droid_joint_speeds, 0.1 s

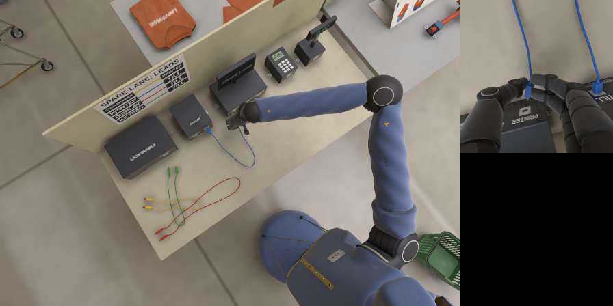R joints 121 28 -133 96 -54 17 93, 875 -193 61, 15 6 -99, 44 89 12, 3, tips 0 -26 180, 15 -1 167, -15 0 168. Torso joints 567. Base. Camera 633 99 1339, 12 -12 -99, -69 -72 1

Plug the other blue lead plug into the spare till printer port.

[-0.08, 0.62, 0.17, 0.24, 0.57, -0.14, -0.23, 1.00, 0.000, 0.000, 0.000, 0.000, 0.000, 0.000, 0.000, 0.000, 0.000, 0.004, 0.000, 0.000, 0.00]
